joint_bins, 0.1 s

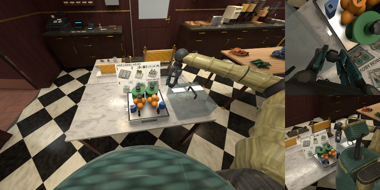R joints 92 60 91 109 96 89 -82, 702 -295 194, -2 9 -100, 75 66 5, 35. Torso joints 630. Base. Camera 130 -9 698, 68 -7 -73, -10 -100 0

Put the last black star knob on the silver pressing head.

127 128 131 133 128 127 108 58 126 128 128 128
